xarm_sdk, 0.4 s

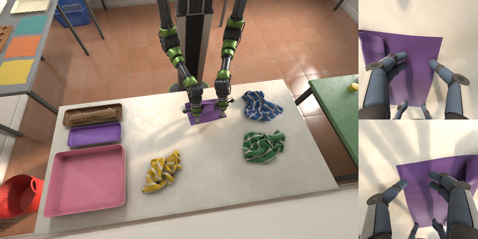R 537 -86 22, -4 -1 -100, -100 -7 4, 45, tips 0 -32 145, 12 31 147, -12 30 147. L 515 85 22, -3 0 -100, 99 11 -3, 45, tips 0 31 146, 12 -31 147, -12 -31 147. Base. Camera 1041 -245 1057, -44 5 -90, 13 99 -1
right.set_servo_cartesian([537.1, -86.1, 22.0, 177.9, -0.2, -85.7])
right.set_gripper_position(304)
right.move_thumb(0.0, -31.6, 145.5)
right.move_index(11.5, 30.6, 146.8)
right.move_middle(-11.5, 30.5, 146.7)
left.set_servo_cartesian([515.2, 84.7, 21.6, -178.2, -0.3, 96.3])
left.set_gripper_position(304)
left.move_thumb(0.0, 31.5, 145.5)
left.move_index(11.5, -30.6, 146.9)
left.move_middle(-11.5, -30.7, 146.8)
base.move(0.0, 0.0, 0.0)

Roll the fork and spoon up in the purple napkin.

right.set_servo_cartesian([537.0, -85.8, 17.6, 177.9, -0.2, -85.7])
right.move_thumb(0.0, -32.1, 145.5)
right.move_index(11.5, 30.4, 146.8)
right.move_middle(-11.5, 30.2, 146.7)
left.set_servo_cartesian([515.1, 85.1, 16.5, -178.2, -0.3, 96.3])
left.move_thumb(0.0, 31.3, 145.5)
left.move_index(11.5, -31.0, 146.8)
left.move_middle(-11.5, -30.4, 146.8)
base.move(-0.1, 0.2, 0.0)
